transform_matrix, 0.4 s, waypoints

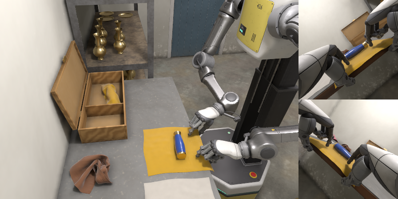R 419 267 5, 54 20 -82, 77 28 57, 34, tips 12 13 134, 16 80 136, 7 47 80, -11 44 71. L 418 402 4, 56 -12 -82, -80 16 -57, 32, tips 13 -14 134, 16 -78 136, 7 -47 80, -11 -43 71. Base. Camera 709 925 742, -9 -78 -61, -99 12 0
right matrix: -0.342 0.769 0.540 0.419 0.940 0.279 0.197 0.267 0.001 0.575 -0.818 0.005; gripper: 0.034; thumb: 0.012 0.013 0.134; index: 0.016 0.080 0.136; middle: 0.007 0.047 0.080; ring: -0.011 0.044 0.071
left matrix: -0.201 -0.802 0.562 0.418 -0.980 0.163 -0.118 0.402 0.003 -0.574 -0.819 0.004; gripper: 0.032; thumb: 0.013 -0.014 0.134; index: 0.016 -0.078 0.136; middle: 0.007 -0.047 0.080; ring: -0.011 -0.043 0.071
base: 0.000 0.000 0.000

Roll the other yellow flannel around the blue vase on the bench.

right matrix: -0.344 0.771 0.536 0.415 0.939 0.279 0.202 0.264 0.006 0.573 -0.820 0.009; gripper: 0.024; thumb: 0.014 0.018 0.134; index: 0.017 0.069 0.136; middle: 0.007 0.046 0.079; ring: -0.011 0.044 0.072
left matrix: -0.197 -0.807 0.556 0.414 -0.980 0.162 -0.112 0.404 0.000 -0.567 -0.824 0.009; gripper: 0.022; thumb: 0.014 -0.020 0.134; index: 0.016 -0.067 0.136
base: 0.000 0.000 0.001
